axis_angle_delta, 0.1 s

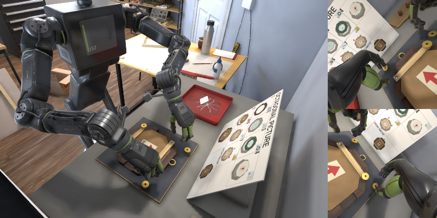R 617 -220 85, -1 -1 -100, 85 53 -1, 34, tips 15 22 125, 23 71 125, 6 71 125, -10 40 66, -21 40 59. L 596 -26 85, -1 0 -100, -99 13 1, 34, tips 15 -22 124, 23 -71 125, 6 -71 125, -10 -40 66, -21 -39 59. Base. Camera 879 -453 632, -50 59 -64, 74 67 4

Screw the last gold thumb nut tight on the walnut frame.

right position: 0.6 -1.1 -0.8; rotation: 0.02 -0.01 1.00 20.7; gripper: 3.4; thumb: 0.0 0.0 0.0; index: 0.0 0.0 0.0; middle: 0.0 0.0 0.0; ring: 0.0 0.0 0.0; little: -0.1 0.0 0.0
left position: 3.6 0.8 -1.2; rotation: 0.03 -0.02 1.00 13.4; gripper: 3.4; thumb: 0.0 0.0 0.0; index: 0.0 0.0 0.0; middle: 0.0 0.0 0.0; ring: 0.0 0.0 0.0; little: 0.0 0.0 -0.1
base: 0.0 0.0 0.0
